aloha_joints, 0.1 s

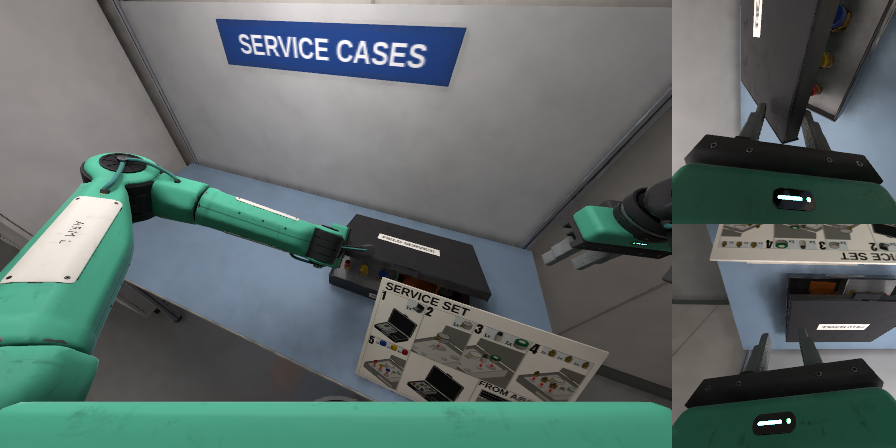R joints 114 93 -91 138 -83 100 -124, 366 -410 391, 19 -3 -98, 18 98 0, 39. L joints 90 20 -114 114 -144 63 3, 566 -24 179, 60 -24 -76, -71 29 -64, 51. Torso joints 779. Base. Head 0 46. Camera 135 -2 721, 70 0 -72, 0 -100 0
[1.577, 0.344, -1.997, 1.982, -2.516, 1.102, 0.054, 0.46, 1.995, 1.619, -1.589, 2.414, -1.445, 1.745, -2.161, 0.35, 0.779, 0.000, 0.000, 0.000, 0.000, 0.798]

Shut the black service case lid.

[1.545, 0.342, -2.021, 1.979, -2.567, 1.099, 0.083, 0.46, 1.991, 1.621, -1.592, 2.415, -1.449, 1.741, -2.162, 0.35, 0.781, 0.000, 0.000, 0.000, 0.001, 0.798]
